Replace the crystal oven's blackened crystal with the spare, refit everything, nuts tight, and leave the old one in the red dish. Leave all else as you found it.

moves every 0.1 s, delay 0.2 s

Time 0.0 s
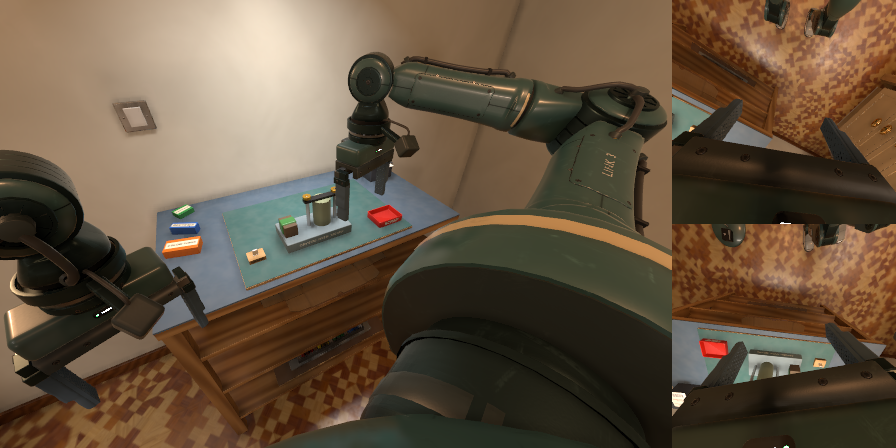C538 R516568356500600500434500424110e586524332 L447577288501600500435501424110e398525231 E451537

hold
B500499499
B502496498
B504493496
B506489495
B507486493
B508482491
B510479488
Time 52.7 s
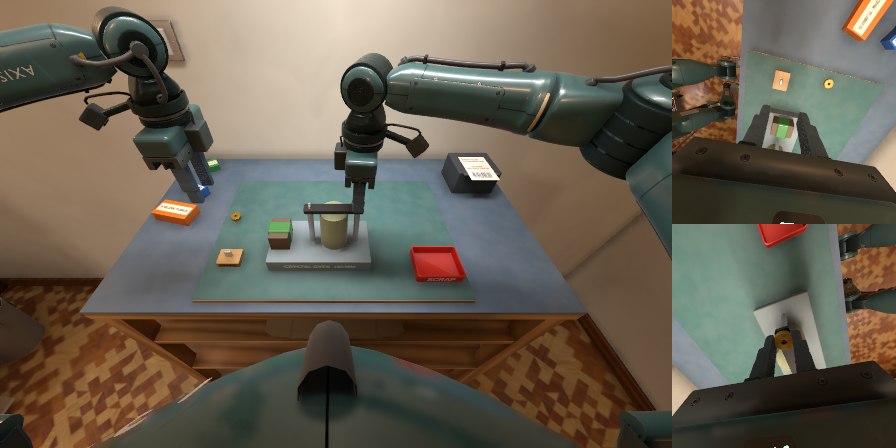C547 R514583344501600500500500400023e581528311 L443570339501600500499500600038e390521287 E499546

R500500500500440501500
R500500500499440501500e500500500
R500501500500439500500
R500501500500439500500
R500501500500439500500
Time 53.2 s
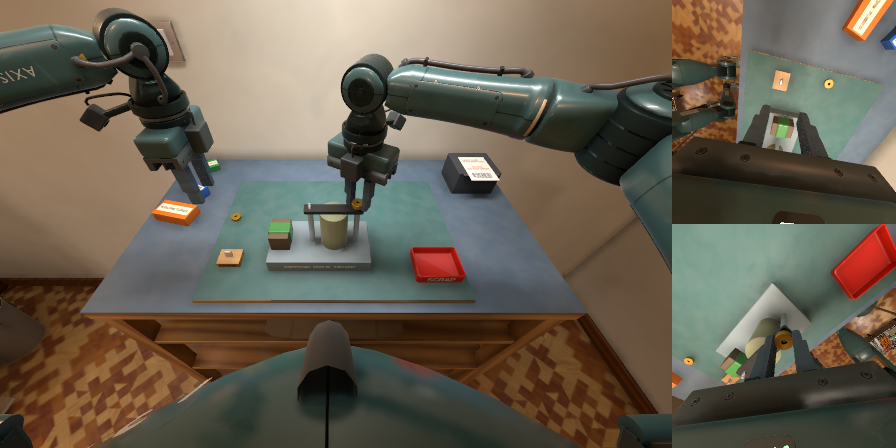C547 R514583344500600499590499456023e581529311 L443570339501600500499500600038e390521287 E499546

R500501500500440500500e500501500
R500501500500440500500
R500501500500444500500
R500501500499464500500
R500501500499486500500
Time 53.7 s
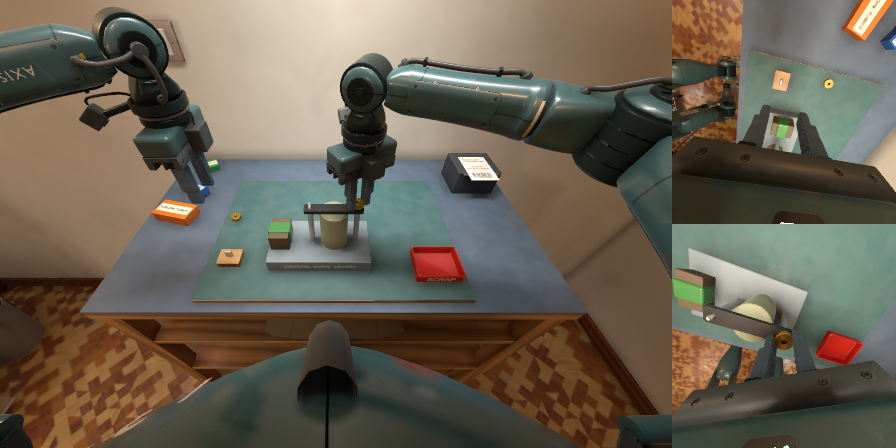C547 R513583344501600500579499562023e581531311 L443570339501600500499500600038e390521287 E499546

hold
hold
R500501500500504501510
R500501500500510501500
R500501500500530500500e499495500
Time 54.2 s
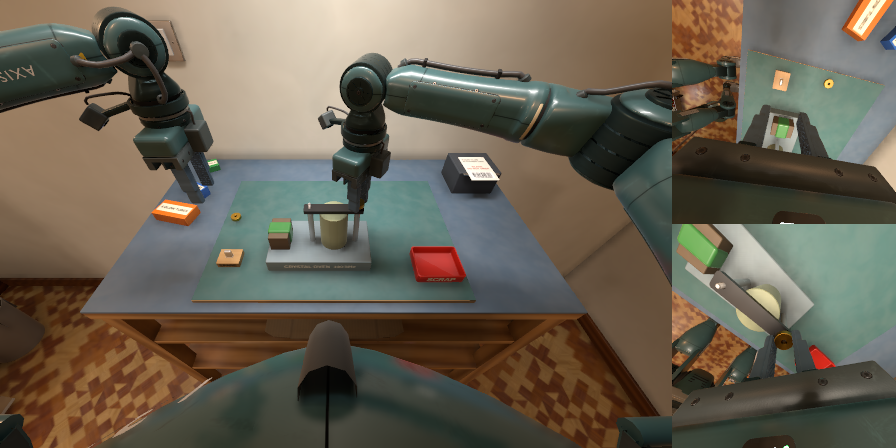C547 R513583344501600500555500584023e581531311 L443570339501600500499500600038e390521287 E499546

R500500500500549500500
R500499500500559500500
R501499500500560500500
R500500500500560499500e499496500
R500500500500561499500
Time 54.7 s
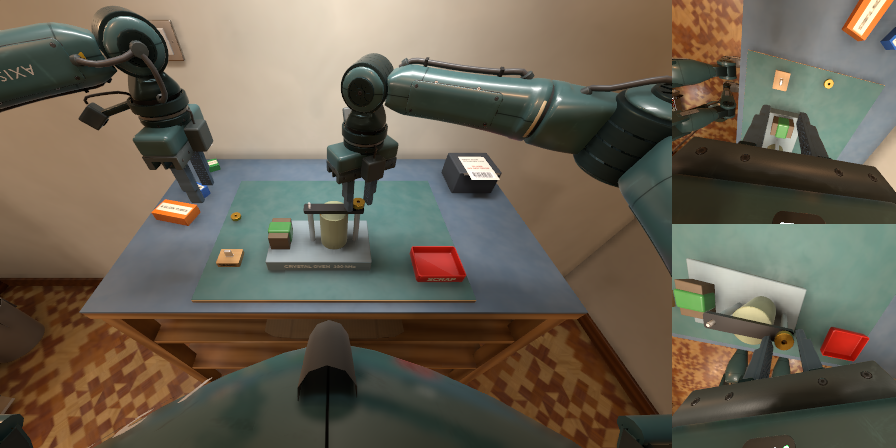C547 R514583343500600500594500534033e581530311 L443570339501600500499500600038e390521287 E499546

R500500500500561500500
R500500500500560500500e501495499
R500500500500560500500
R499499500500561500500
R500500500500561500500
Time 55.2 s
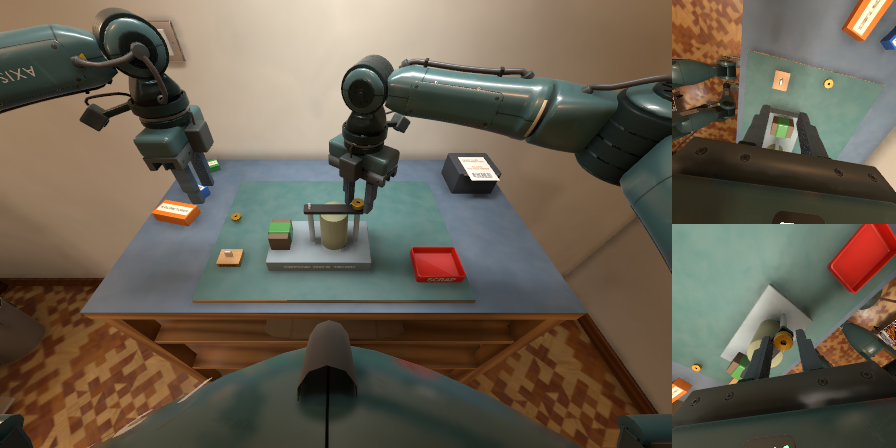C547 R514583343501600499572499430033e581529311 L443570339501600500499500600038e390521287 E499546

R500500500500560499500e498495500
R500500500500560499500
R500500500500561500500
R500501500500561500500e501496499
R500500500500560500500
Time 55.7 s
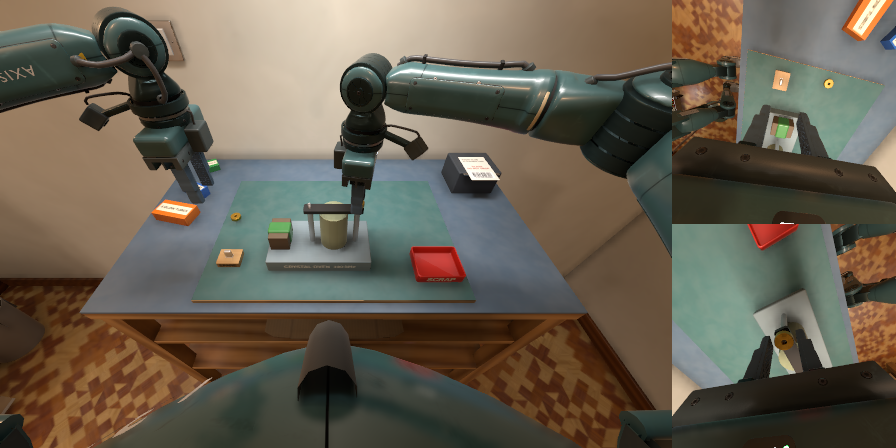C547 R513583344501600500469500405033e581527311 L443570339501600500499500600038e390521287 E499546

R500499500500561500500
R500500500500561500500e500494499
R500500500500561500500
R500500500500560500500
R500500500500560500500e500494499
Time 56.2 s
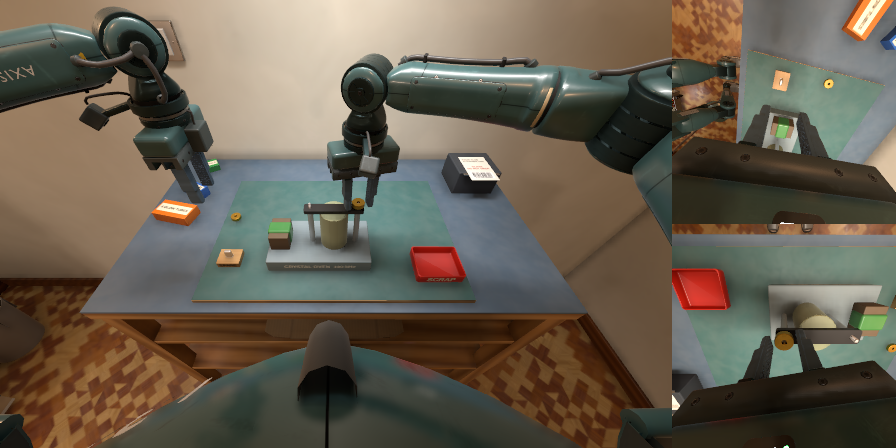C547 R514583343501600500401500488033e581525311 L443570339501600500499500600038e390521287 E499546

R500500500500561500500
R500499500500561500500
R500500500500560500500e497494500
R500500500500560500500
R500500500500556500467
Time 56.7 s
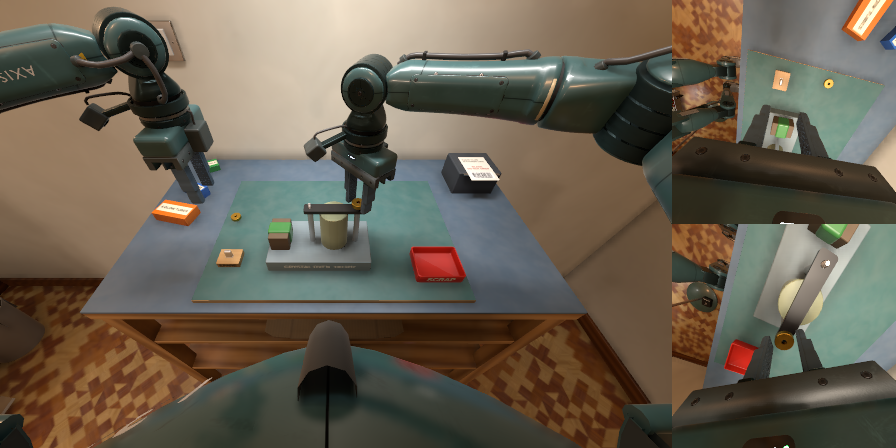C547 R514583343500600500446501584033e581522310 L443570339501600500499500600038e390521287 E499546

R500500500500533500500
R500500500500504500500
R499500500500473500500e499499500
R500500500500450500500
R500500500500441500500
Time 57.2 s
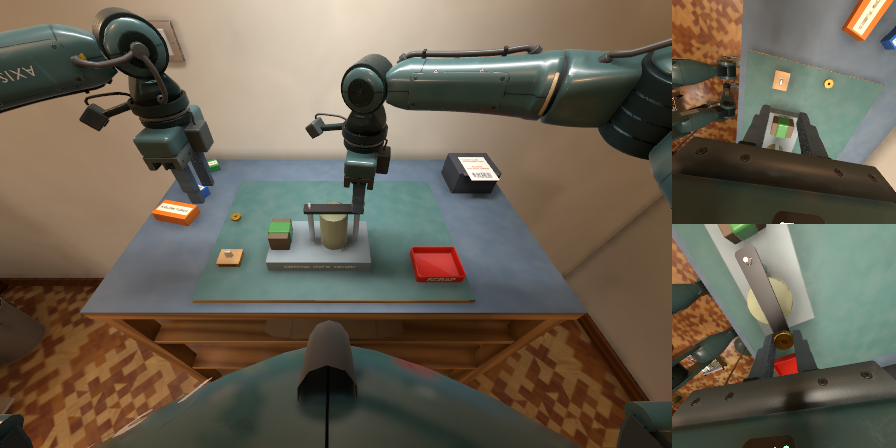C547 R514583343500600500513500599025e580521310 L443570339501600500499500600038e390521287 E499546

R500500500500440500500
R500500500500440500500e500504501
R500500500500439500500
R500500500500439500500
R500500500500439500500e501503500
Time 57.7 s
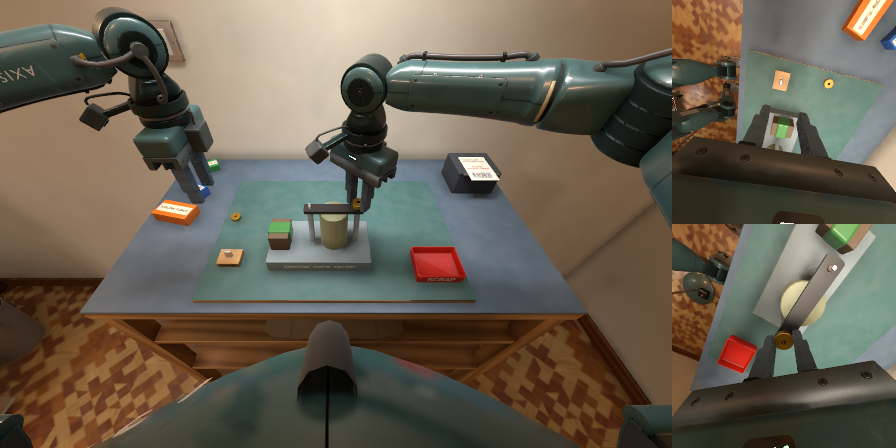C547 R514583344501600500422501563025e581523310 L443570339501600500499500600038e390521287 E499546

R500500500499439500500
R500500499499440500500
R500500500500440500500
R500500500500439501500e501502500
R500500500500439501500
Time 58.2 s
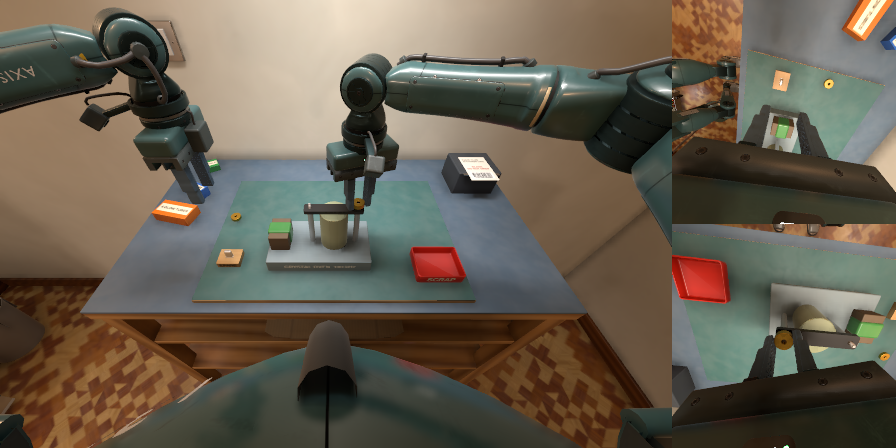C547 R514583344501600500410501457025e581526311 L443570339501600500499500600038e390521287 E499546

R501500500500439500500
R501500500500440500500e501503500
R501501500500440500500
R501501500500439500500
R501501500499439500500e501504500
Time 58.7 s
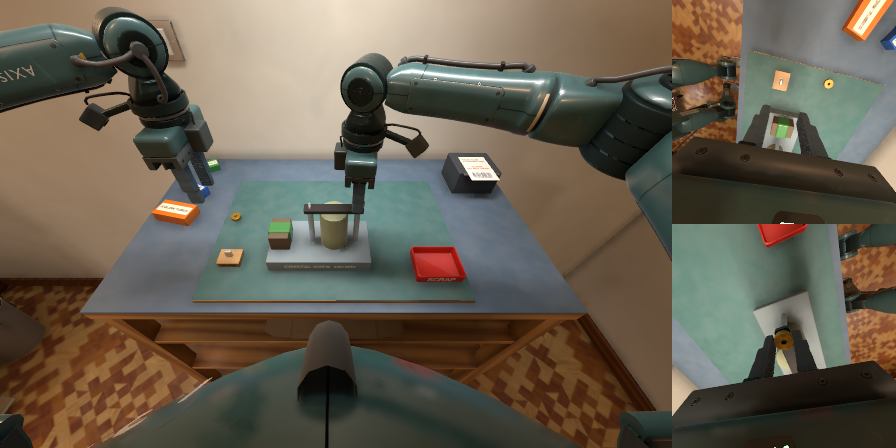C547 R513583344501600500500500400025e581528311 L443570339501600500499500600038e390521287 E499546

R501501500499440500500
R501501500500440500500e500500500
R501501500500439500500
R501501500500439500500
R500501500500440500500
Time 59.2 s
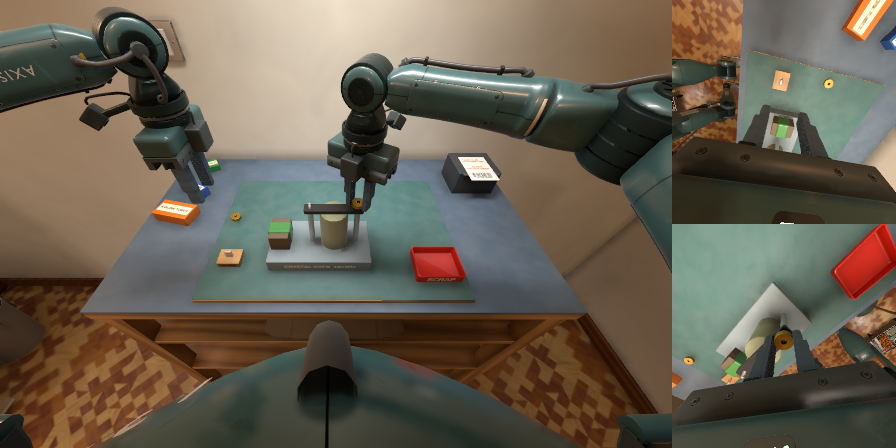C547 R514583344500600500590499456025e581529311 L443570339501600500499500600038e390521287 E499546

R500501500500440500500e500500500
R500501500500439500500
R500501500500443500500
R500501500499464500500
hold
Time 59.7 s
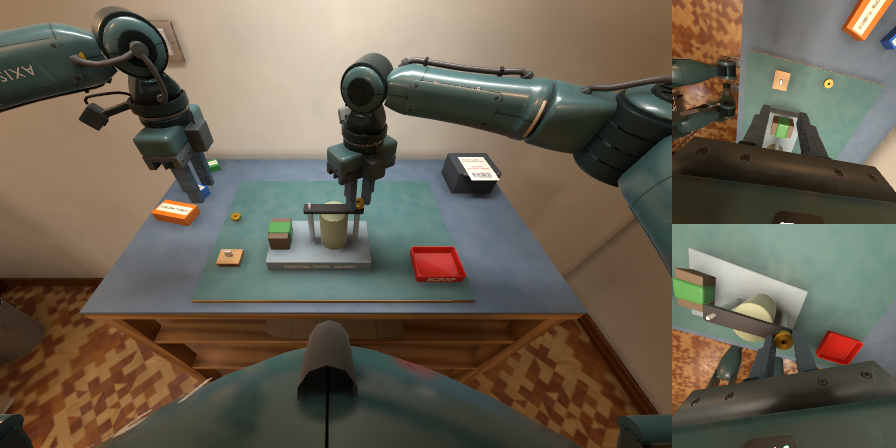C547 R514583344501600500578499562025e581530311 L443570339501600500499500600038e390521287 E499546

R500501500500498500500
hold
R500501500500500500510
R500501500500503500508
R500501500500510500500
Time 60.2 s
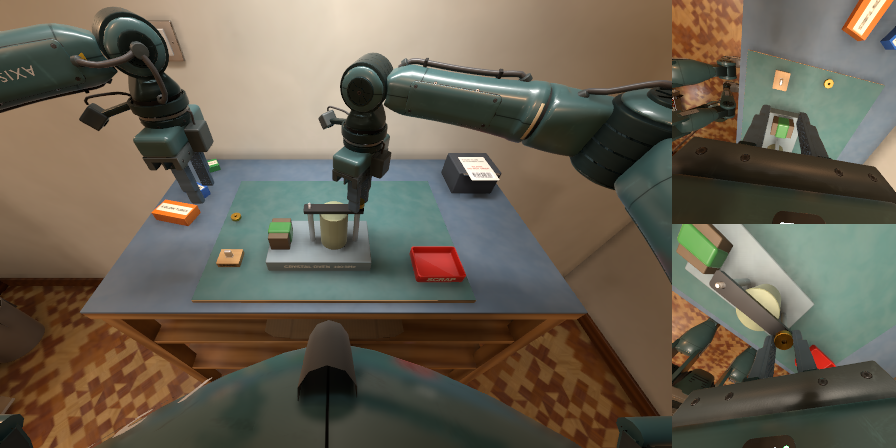C547 R514583344501600500555500584025e581531311 L443570339501600500499500600038e390521287 E499546

R500501500500530500500e500498500
R500501500500550500500
R500501500500559500500e499496500
R500500500500561500500
R500499501500561500500
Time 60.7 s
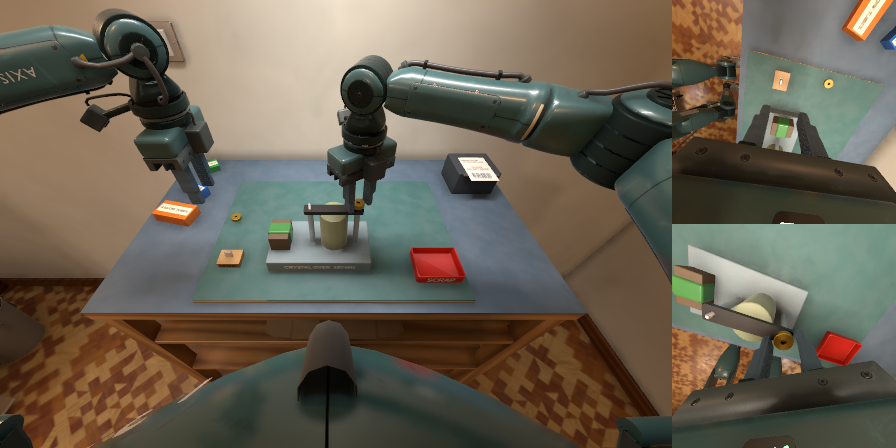C547 R514584343501600499589499545033e581531311 L443570339501600500499500600038e390521287 E499546

R500499500500560500500e500497500
R500500500500560499500
R500500500500560499500
R500501500500561500500e499495500
R500500500500561500500
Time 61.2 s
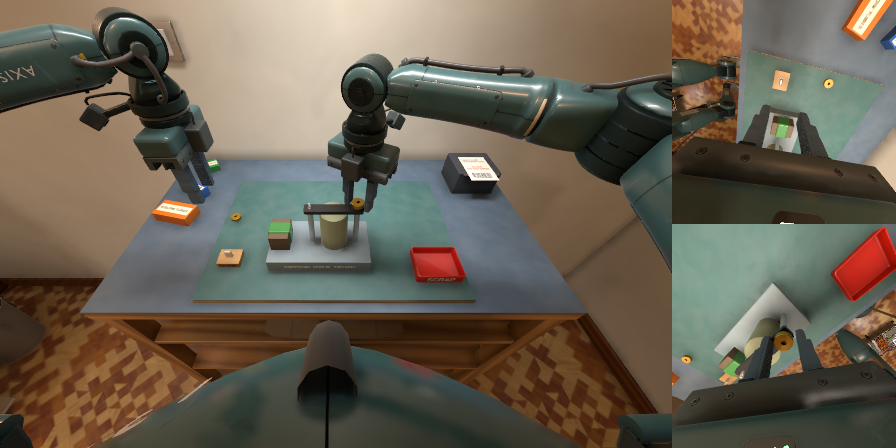C547 R514583344501600499579499439033e581530311 L443570339501600500499500600038e390521287 E499546

R500499500500560500500
R500499500500560499500
R500500500500561499500e498495500
R499500500500561500500
R500500500500560500500
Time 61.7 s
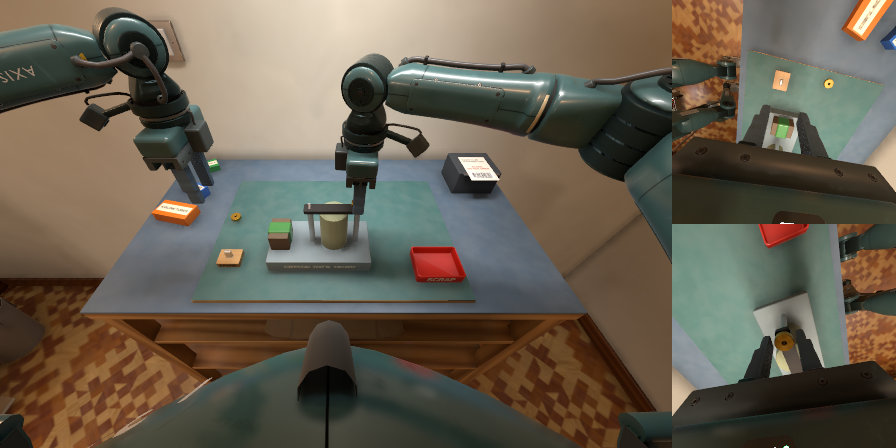C547 R514583343501600499479499402033e581528311 L443570339501600500499500600038e390521287 E499546

R500500500500560500500e501495499
R500500500500561499500
R500500500500561499500
R500501500500560500500e500495499
R500500500500560500500
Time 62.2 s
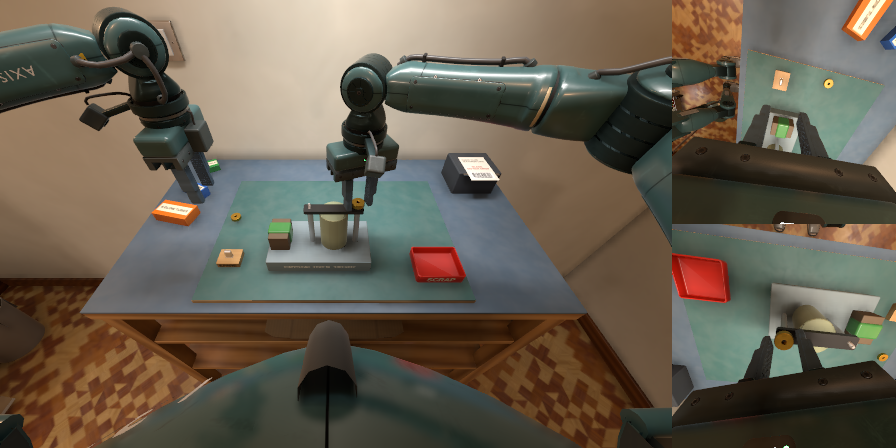C547 R514583344501600499403501477033e581526311 L443570339501600500499500600038e390521287 E499546

R500499500500561500500
R500500500500561500500e500494499
R500500500500560500500
R500500500500560500500
R500500500500561499500e498493499
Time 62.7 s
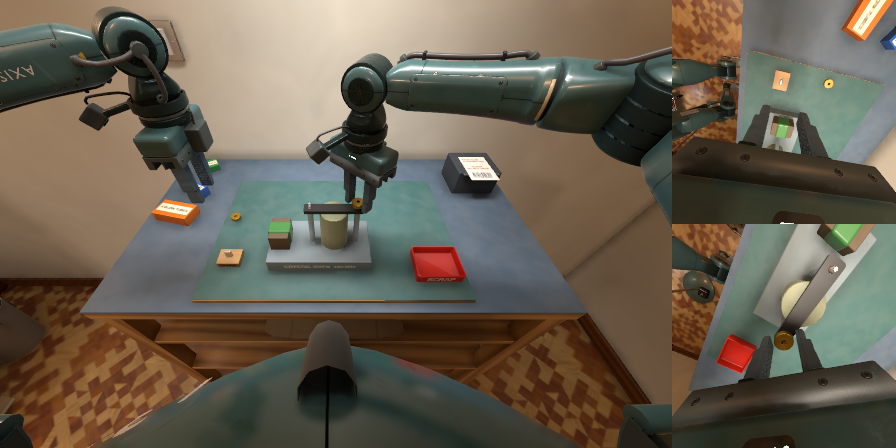C547 R514583344500600499437501578033e581523310 L443570339501600500499500600038e390521287 E499546

R500500500500556499467
R499500500500532500500
R500500500500503500500
R500500500500473500500
R500500500500451500500e500504501
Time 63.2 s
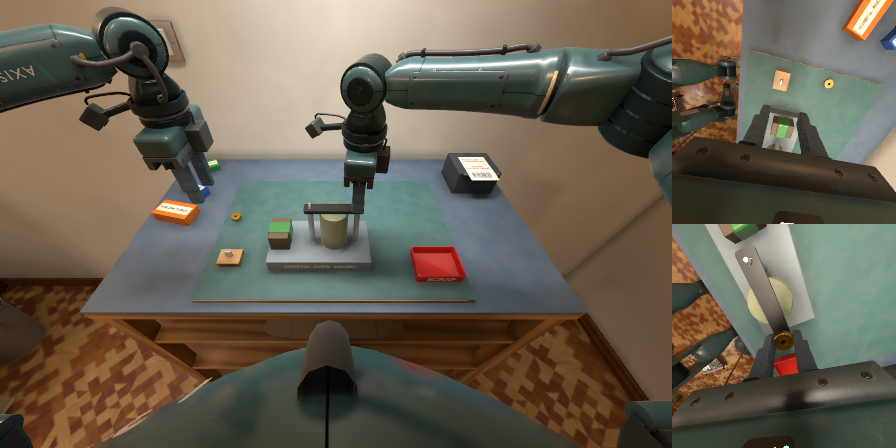C547 R514583344501600499515501599025e580520310 L443570339501600500499500600038e390521287 E499546

R500500500500441501500
R500500500500440501500
R500500500500440501500e501505501
R500500500500439501500
R500500500500439501500
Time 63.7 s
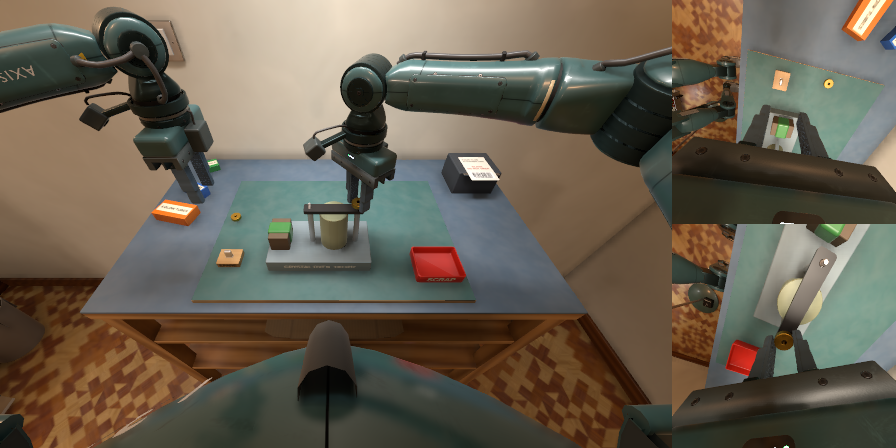C547 R514583344501600499430501571025e581523310 L443570339501600500499500600038e390521287 E499546

R500500500500440501500e502505500
R500500500500440501500
R500500500500439500500e501503500
R500500500500439500500
R500500500500439501500
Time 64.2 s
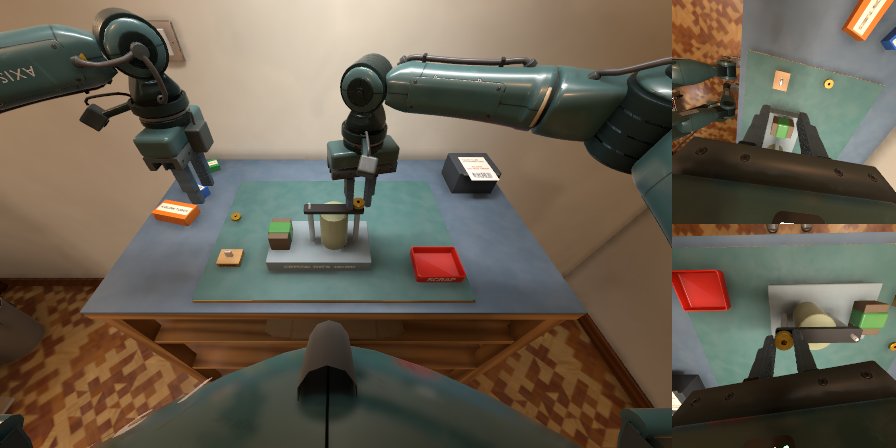C547 R514583344501600500405501468025e581526311 L443570339501600500499500600038e390521287 E499546

R500500500499440501500e501503500
R500500500499440500500
R501500500500439500500
R501501500500439500500e501503500
R501501500500440500500
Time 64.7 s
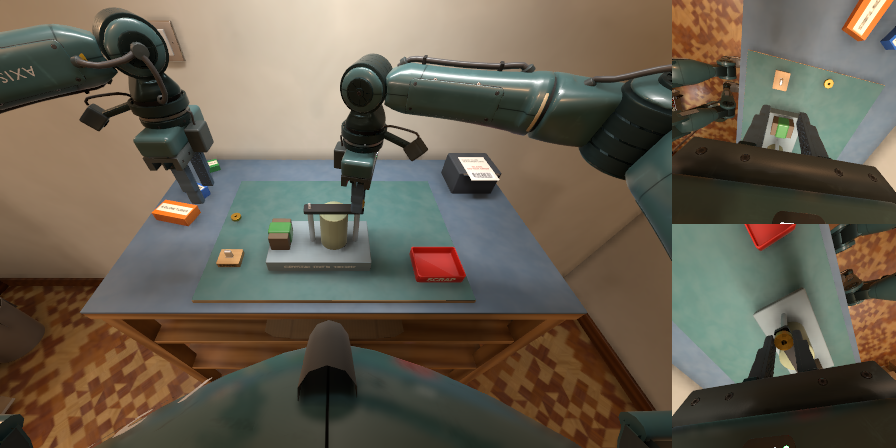C547 R513583344501600500488500401025e581528311 L443570339501600500499500600038e390521287 E499546

R500501500500440500500
R500501500500439500500e500501500
R500501500500439500500
R501501500499439500500
R501501500499439500500
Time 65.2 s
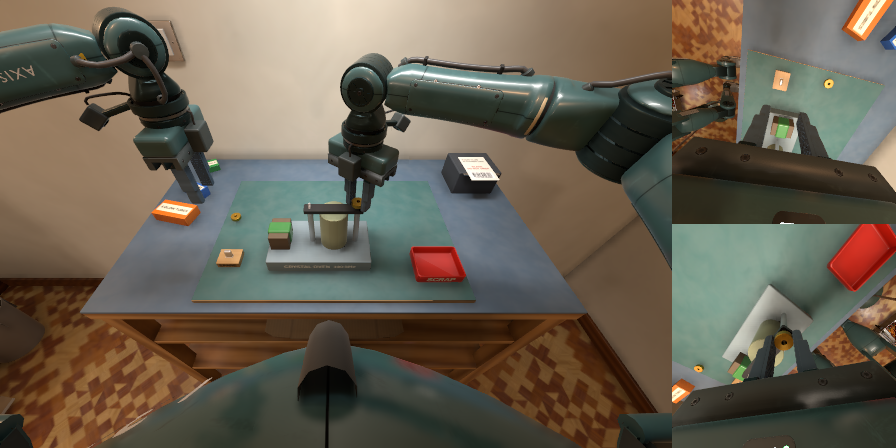C547 R513583344501600500584499446025e581529311 L443570339501600500499500600038e390521287 E499546

R500501500500439500500e500500500
R500501500500440500500
R500501500500440500500
R500501500500443501500
R500501500499464501500
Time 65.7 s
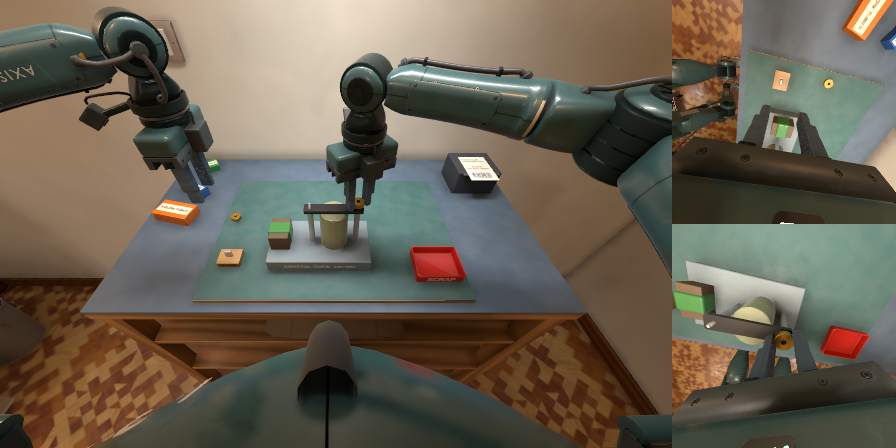C547 R514583344501600500585499553025e581530311 L443570339501600500499500600038e390521287 E499546

R500501500500487500500
hold
hold
R500501500500503500510
R500501500500509500508e500498500
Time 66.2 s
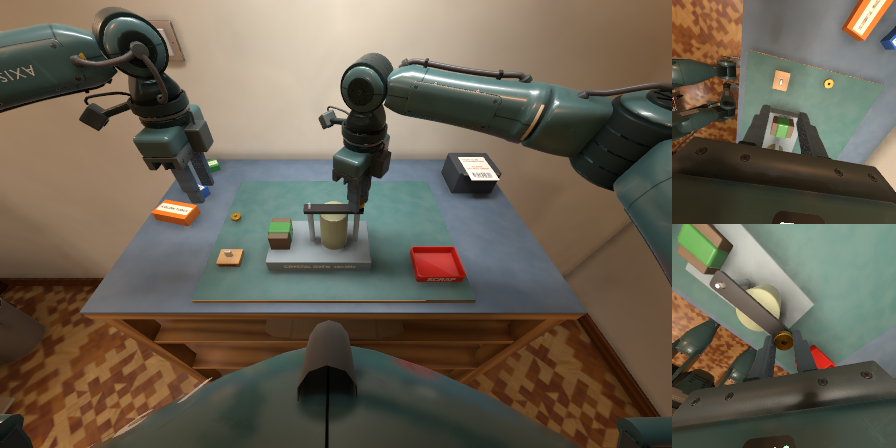C547 R514583344501600500555500584025e581532311 L443570339501600500499500600038e390521287 E499546

R500500500500527500500
R500499500500546500500e499495500
R500500500500555500500
R500500501500557500500
R500500500500557500500e500498500
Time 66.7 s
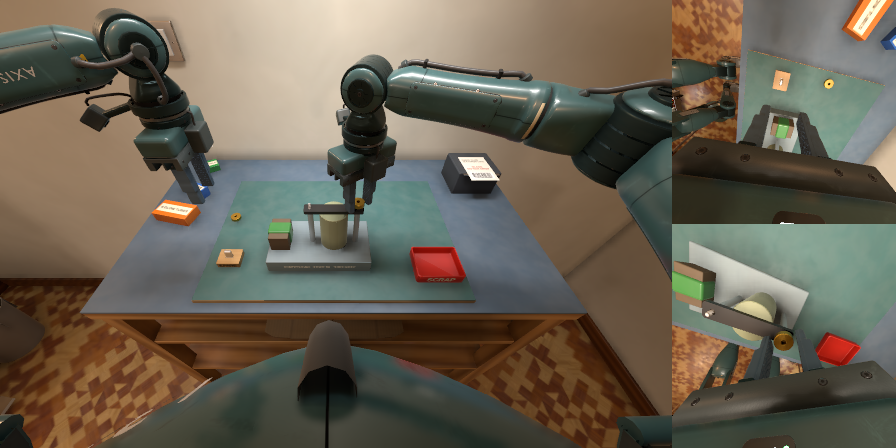C547 R514583343501600499588500548033e581531311 L443570339501600500499500600038e390521287 E499546

R500500500500557500500
R500499500500557500500
R500500500500557499500e499497500
R500500500500557499500
R499500500500557500500e499496500
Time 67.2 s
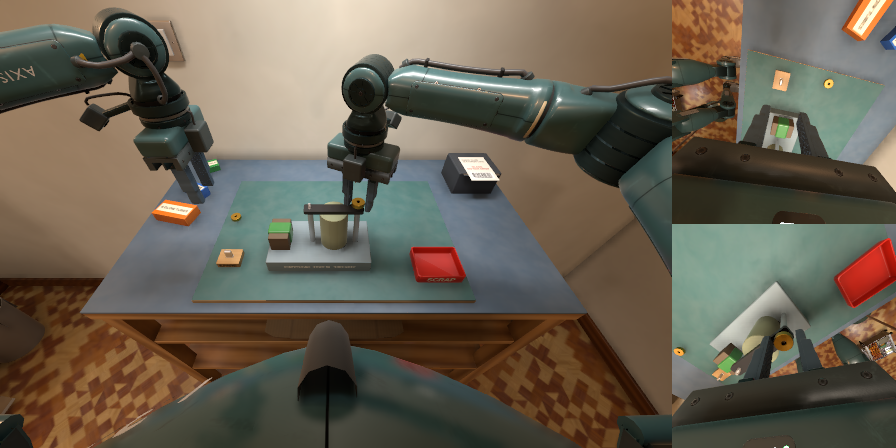C547 R514583344500600499585500447033e581530311 L443570339501600500499500600038e390521287 E499546

R500500500500557500500
R500500500500552500467
R500500500500530500500
R500500500500504500500e499497500
R500500500500475500500e499497500
